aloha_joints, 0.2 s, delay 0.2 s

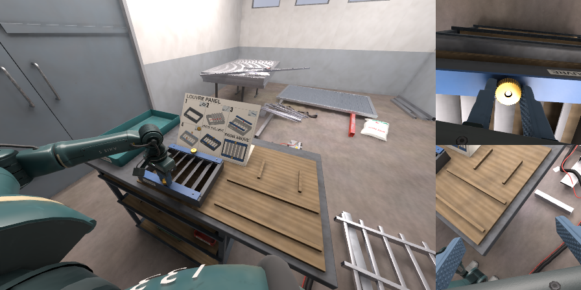R joints -7 55 51 123 -81 100 -19, 348 -391 289, 53 48 -70, 64 -77 -5, 110. L joints 57 71 -67 112 -103 86 -155, 395 341 81, 0 0 -100, 25 97 0, 29. Torso joints 457. Base. Camera 111 28 538, 75 26 -61, 32 -95 0
[0.999, 1.243, -1.175, 1.963, -1.790, 1.501, -2.701, 0.26, -0.128, 0.963, 0.890, 2.138, -1.417, 1.745, -0.329, 1.00, 0.457, 0.000, 0.000, 0.000]

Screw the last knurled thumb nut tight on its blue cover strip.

[0.999, 1.244, -1.175, 1.964, -1.789, 1.500, -2.720, 0.35, -0.127, 0.964, 0.889, 2.138, -1.416, 1.745, -0.328, 1.00, 0.456, 0.000, 0.000, 0.000]
